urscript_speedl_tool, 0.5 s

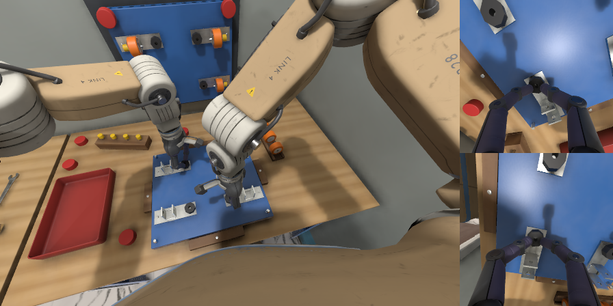R -1 485 188, 0 100 1, -40 -1 92, 12, tips 0 -15 146, 0 14 145. L -160 485 312, 0 100 1, -20 1 -98, 11, tips 0 15 146, 0 -13 145. Base. Camera 544, 0 81 58, 100 0 0

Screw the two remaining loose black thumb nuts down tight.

speedl(in_tool([0.000, 0.001, 0.000, 0.00, -0.01, 1.96]), a=5) # right
rq_move(230) # right
set_thumb([0.000, 0.000, 0.000]) # right
set_index([0.000, 0.000, 0.003]) # right
speedl(in_tool([0.001, -0.002, 0.002, 0.00, 0.00, 1.83]), a=5) # left
rq_move(227) # left
set_thumb([0.000, 0.000, 0.000]) # left
set_index([0.000, 0.000, 0.000]) # left
set_base([0.000, 0.000, 0.000])
